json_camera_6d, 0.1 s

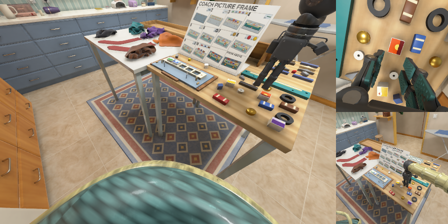R 379 -124 439, 0 67 74, -68 54 -49, 43. Base. Camera 1135, 0 -67 -74
{"arm": {"position": [0.379, -0.124, 0.439], "rotation": [0.730, 0.507, -0.458, -0.684, 0.540, -0.491], "gripper": 0.043}, "base": [0.000, 0.000, 0.000]}

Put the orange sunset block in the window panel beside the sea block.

{"arm": {"position": [0.385, -0.118, 0.437], "rotation": [0.730, 0.507, -0.458, -0.684, 0.540, -0.491], "gripper": 0.043}, "base": [0.000, 0.000, 0.000]}
